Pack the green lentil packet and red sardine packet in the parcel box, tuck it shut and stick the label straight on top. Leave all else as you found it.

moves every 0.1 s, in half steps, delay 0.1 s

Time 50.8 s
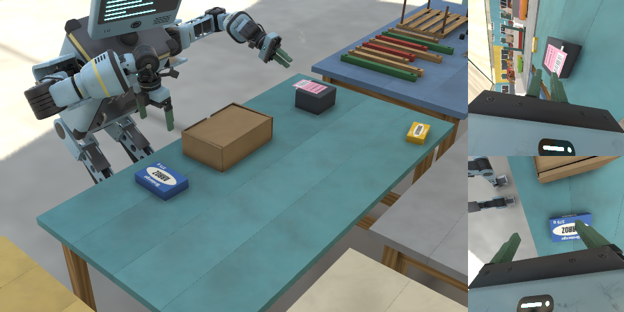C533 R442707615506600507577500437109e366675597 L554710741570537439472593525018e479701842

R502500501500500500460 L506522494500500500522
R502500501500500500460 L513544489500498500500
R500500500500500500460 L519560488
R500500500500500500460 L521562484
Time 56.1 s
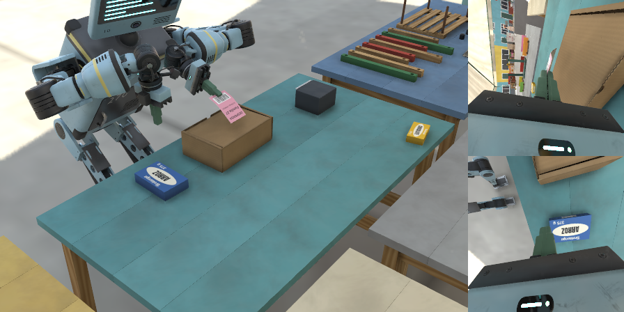C533 R444707616506600507577500437000e369675597 L490701651572537441471593524000e507679736

R616506523505500496500e599492536 L506552497
R621504523505500496500e607494547 L497540501
R622506524505500496500e608500557 L493532505
R619508526505500496500e603504566 L493526508
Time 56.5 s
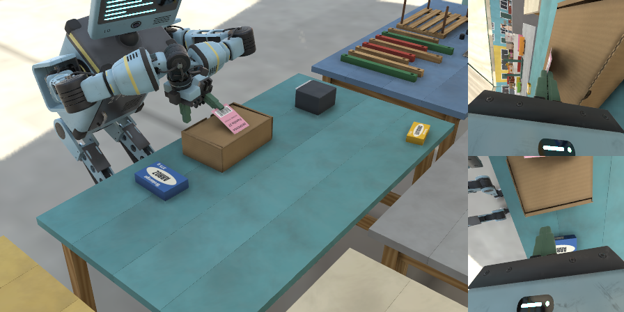C533 R468708620508599510577501437000e390673605 L491712650572537441471593524000e508686735

R613510528503500495500e598506575 L491524508
R597512532503500495500 L491520508
R579518536503500495500 L492516507
R561522538503500495500
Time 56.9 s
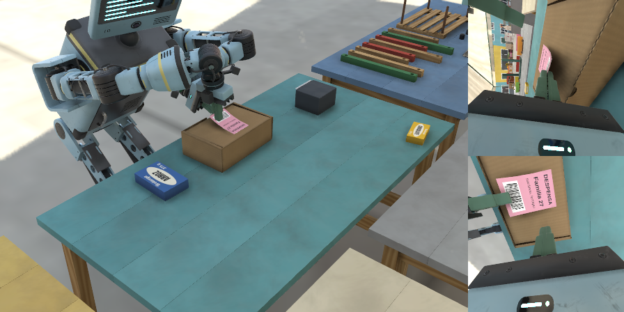C533 R491710627510599514578501437000e411675621 L489718652572537441471593524000e508688734

R549524540 L497502501
R539528536
R532532532
R521534519497502501500
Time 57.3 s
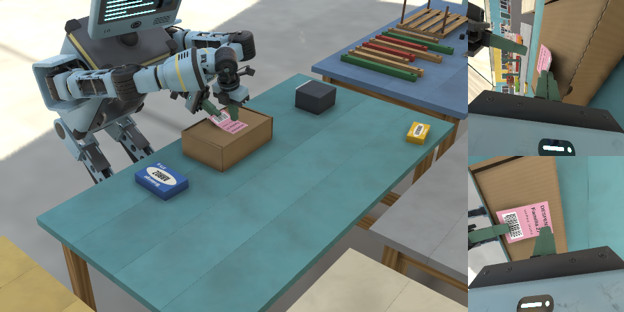C533 R503715635512598515578500437000e421678633 L488719653572537441471593524000e508689734

R511536509496502502500
R503532502496500502500
R500528500496500502500
R500520500
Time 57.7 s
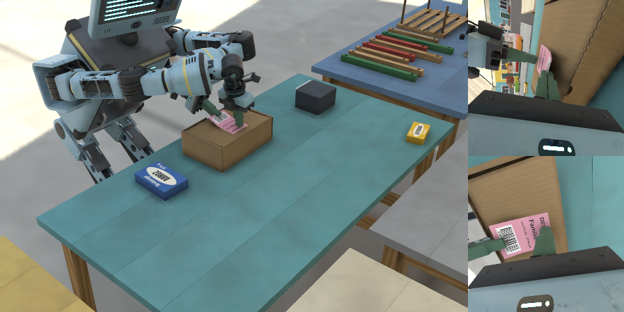C533 R506723638510599513577500437000e424683636 L488719653572538441471593524000e508689734

R500512500
R500512500
hold
hold
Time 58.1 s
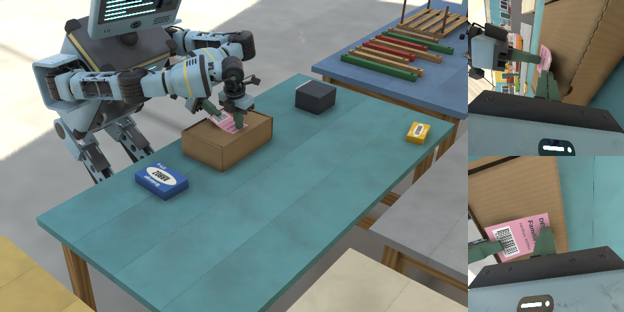C533 R505724638510599512577499436000e424683635 L488719653572537441471593524000e508689734

L500500500500500500514
hold
hold
hold
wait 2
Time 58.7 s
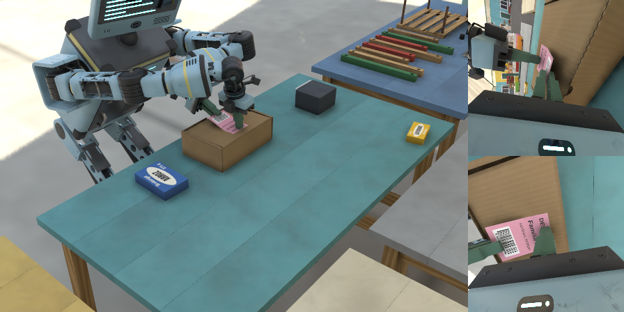C533 R505724638510599512577499436000e424683635 L488719652572537441471593524012e508689734

hold
hold
L499500502
L495500504
L488500509e496492495
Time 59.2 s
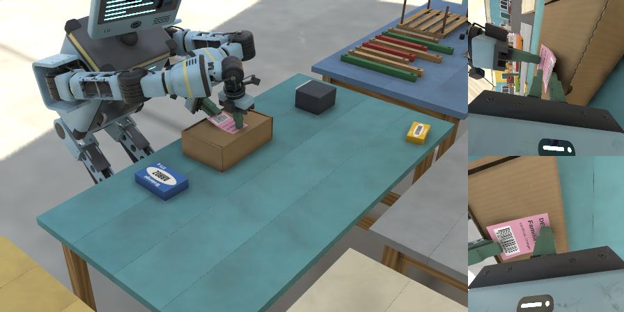C533 R505724638511599512577499436000e424683635 L488718653572537441471593524014e508689733

L479500516
L476500521
L475502523
L481508517
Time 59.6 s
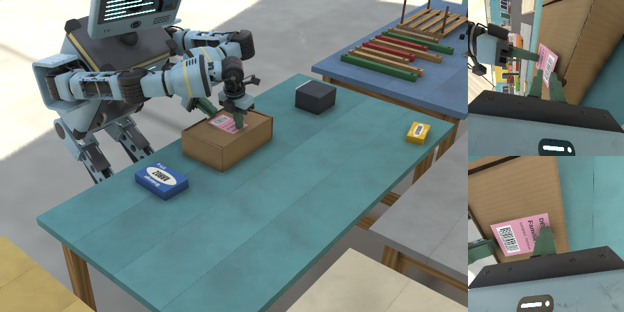C533 R505724638511599512577499436000e424683635 L483718657572537441471593524014e507688732

L492516507
R499512502 L497518501
R495512504 L501512498
R488512509e487498479 L501512498
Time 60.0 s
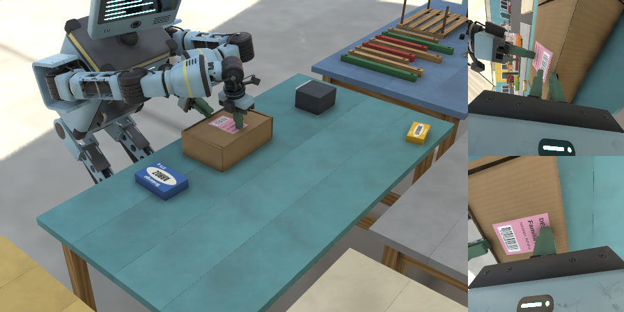C533 R505724638511599511577499436000e424683635 L481720659572537441471593523013e506690731

R478514518e479498467
R472514525e475500463
R468516528e476504465
R467514529e478504469
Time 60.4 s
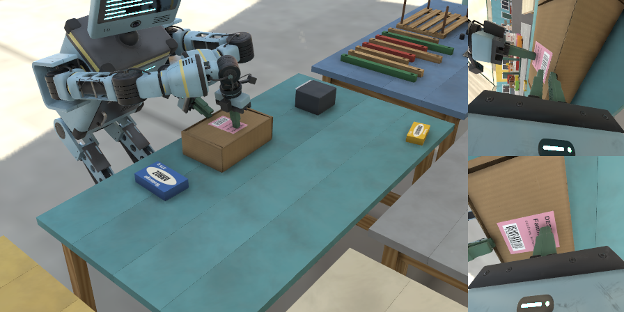C533 R502724641512599511577498436000e420682629 L481721659572536441472593523012e506690731

R466514531e481504473
R467514529e482502476
R468514528e482502478
R467514529e485498482
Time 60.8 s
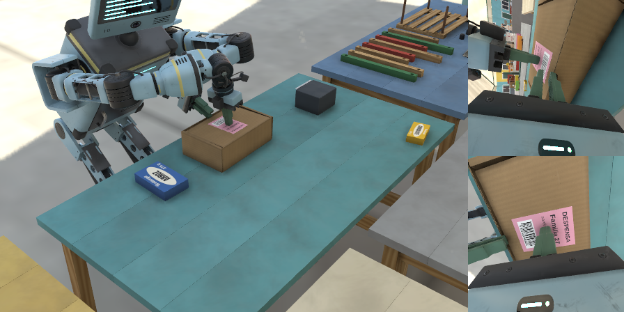C533 R496725646512599511577498436000e415681623 L481720659572536441472593523012e506690731

R467514529e485502482
R471512527
R476504521 L501508498
R485484514 L500496500
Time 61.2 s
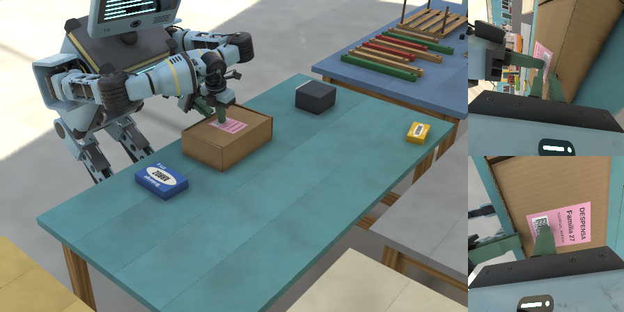C533 R490725650512599511577498436000e412680620 L481720659572536441472593523012e506690731

R498450503 L495472504e493462500
R504426498e504462521 L491448508e488420505
R504424498 L487436511e484414512
R504444498 L491448508e487440511
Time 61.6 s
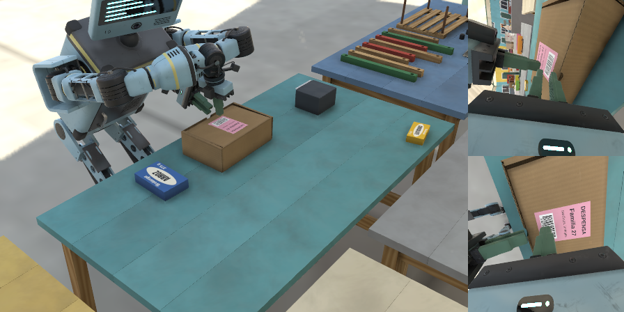C533 R489716652510599512577500436000e412676621 L480715659572537441471593524014e505681732

R503480499 Le494480503
L501496498
R501500498
hold
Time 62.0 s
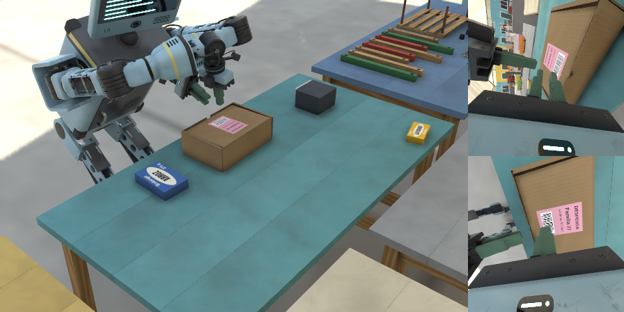C533 R490709651510599513577500436000e412672624 L479708660572537441471593524014e503674733

R489498491500500500540 L509496508503502502540
R473496475501504498540 L526492524506504506540
R455490458502508497540 L542486540510506510540
R440486447505508496540 L554480551514508512532
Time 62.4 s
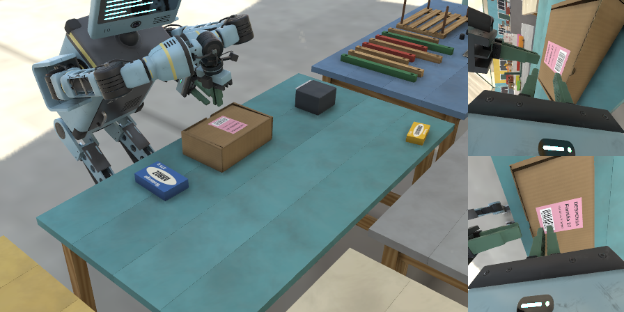C533 R487708649511599513576500435013e409672621 L481707663570540441469592526038e506674738

R429484439505510496540 L562476561514510515500
R425484434505512496528e414500444 L567476564516512516500e530502641
R427484435505512496500e417498452 L567476564516512516500
R428484436505510496500e415504458 L565474563516510516500
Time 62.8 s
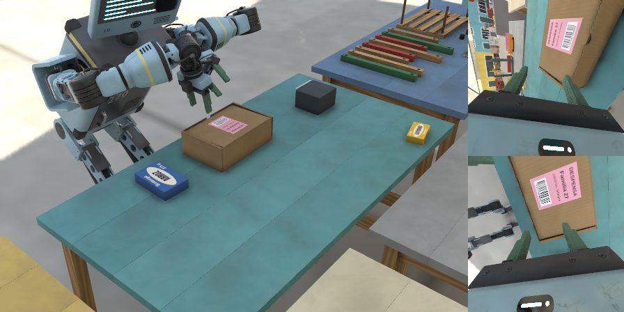C533 R473705636516598515571499430070e393673607 L494703675560554441463584538070e513674764

R436486443504508498500 L558476556514508515500
R447490451504508498500 L548482546512508511500
R465492468 L532488532508506507500
R485498487502502501500 L514496515
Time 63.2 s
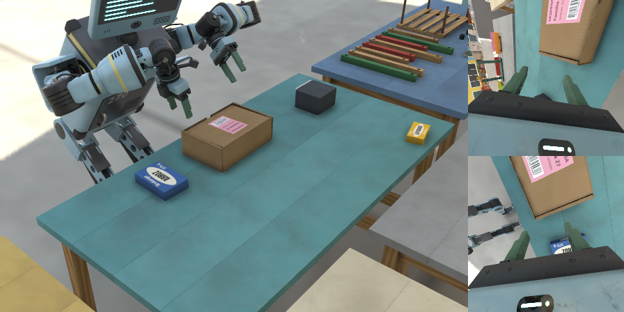C533 R458702622520596517565499424070e375675599 L507697689549566443457575550070e513678788

hold
hold
hold
hold
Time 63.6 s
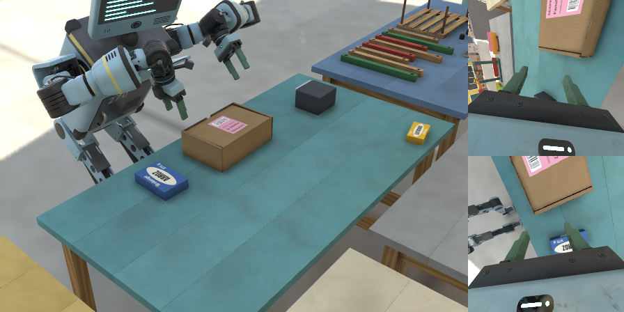C533 R457702621520597517565500424070e375675599 L508697690548567443457574551070e513678789

R500500500
hold
hold
hold
